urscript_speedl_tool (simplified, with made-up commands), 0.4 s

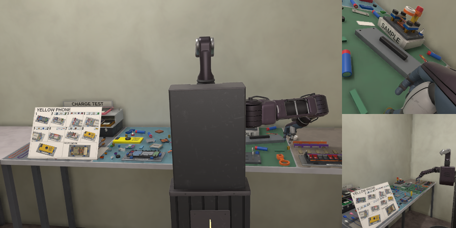R 562 618 1668, -24 97 -6, -26 0 97, 15, tips 12 20 105, 13 59 106, 5 37 62, -8 34 56, -18 33 50. Base. Camera 669, -1 26 97, 100 5 0

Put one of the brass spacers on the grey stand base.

speedl(in_tool([-0.016, -0.007, 0.017, 0.00, 0.00, 0.00]), a=5)
rq_move(208)
set_thumb([0.000, 0.000, 0.000])
set_index([0.000, 0.000, 0.000])
set_middle([0.000, 0.000, 0.000])
set_ring([0.000, 0.000, 0.000])
set_little([0.000, 0.000, 0.000])
set_base([0.000, 0.000, 0.000])
